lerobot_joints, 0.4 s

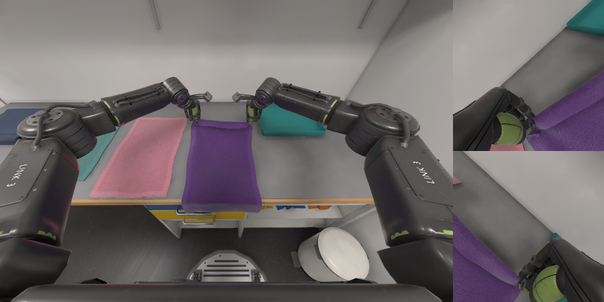R joints 89 23 -94 66 66 -56 46, 666 -109 915, 1 1 -100, 99 11 1, 0, tips 17 35 123, 22 49 125, 4 45 124, -13 47 122, -28 49 110. L joints 89 27 -94 68 65 -56 45, 665 138 918, 1 -1 -100, -100 10 -1, 0, tips 17 -51 122, 21 -63 126, 2 -54 124, -13 -52 122, -28 -55 109. Torso joints 381. Base. Head 0 49. Camera 94 0 1347, 66 0 -75, 0 -100 0
{"right_j1.pos": 88.9, "right_j2.pos": 22.6, "right_j3.pos": -94.4, "right_j4.pos": 65.9, "right_j5.pos": 65.7, "right_j6.pos": -56.3, "right_j7.pos": 45.8, "right_grip.pos": 0, "right_thumb_x.pos": 16.6, "right_thumb_y.pos": 35.0, "right_thumb_z.pos": 123.4, "right_index_x.pos": 21.7, "right_index_y.pos": 48.5, "right_index_z.pos": 125.1, "right_middle_x.pos": 3.9, "right_middle_y.pos": 45.1, "right_middle_z.pos": 124.1, "right_ring_x.pos": -12.6, "right_ring_y.pos": 46.7, "right_ring_z.pos": 121.8, "right_little_x.pos": -28.0, "right_little_y.pos": 49.1, "right_little_z.pos": 109.6, "left_j1.pos": 88.8, "left_j2.pos": 26.7, "left_j3.pos": -93.7, "left_j4.pos": 68.2, "left_j5.pos": 65.5, "left_j6.pos": -56.4, "left_j7.pos": 44.8, "left_grip.pos": 0, "left_thumb_x.pos": 16.8, "left_thumb_y.pos": -50.6, "left_thumb_z.pos": 121.6, "left_index_x.pos": 20.7, "left_index_y.pos": -63.0, "left_index_z.pos": 126.0, "left_middle_x.pos": 2.1, "left_middle_y.pos": -53.8, "left_middle_z.pos": 124.0, "left_ring_x.pos": -12.8, "left_ring_y.pos": -52.5, "left_ring_z.pos": 121.8, "left_little_x.pos": -27.8, "left_little_y.pos": -54.8, "left_little_z.pos": 109.2, "t1.pos": 380.8, "forward.pos": 0.0, "left.pos": 0.0, "turn_left.pos": 0.0, "pan.pos": 0.0, "tilt.pos": 48.7}

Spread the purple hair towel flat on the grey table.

{"right_j1.pos": 89.1, "right_j2.pos": 23.0, "right_j3.pos": -94.4, "right_j4.pos": 66.9, "right_j5.pos": 65.4, "right_j6.pos": -56.5, "right_j7.pos": 46.3, "right_grip.pos": 0, "right_thumb_x.pos": 21.5, "right_thumb_y.pos": 75.9, "right_thumb_z.pos": 100.2, "right_index_x.pos": 17.5, "right_index_y.pos": 23.9, "right_index_z.pos": 111.4, "right_middle_x.pos": 5.8, "right_middle_y.pos": 34.4, "right_middle_z.pos": 117.4, "right_ring_x.pos": -12.6, "right_ring_y.pos": 47.4, "right_ring_z.pos": 121.8, "right_little_x.pos": -28.0, "right_little_y.pos": 49.1, "right_little_z.pos": 109.7, "left_j1.pos": 89.0, "left_j2.pos": 27.0, "left_j3.pos": -93.8, "left_j4.pos": 69.1, "left_j5.pos": 65.1, "left_j6.pos": -56.6, "left_j7.pos": 45.5, "left_grip.pos": 0, "left_thumb_x.pos": 21.4, "left_thumb_y.pos": -84.9, "left_thumb_z.pos": 97.9, "left_index_x.pos": 19.3, "left_index_y.pos": -36.4, "left_index_z.pos": 113.8, "left_middle_x.pos": 5.0, "left_middle_y.pos": -43.5, "left_middle_z.pos": 118.6, "left_ring_x.pos": -12.8, "left_ring_y.pos": -52.5, "left_ring_z.pos": 121.8, "left_little_x.pos": -27.8, "left_little_y.pos": -54.7, "left_little_z.pos": 109.3, "t1.pos": 380.8, "forward.pos": 65.5, "left.pos": -0.1, "turn_left.pos": 0.3, "pan.pos": 0.0, "tilt.pos": 48.7}
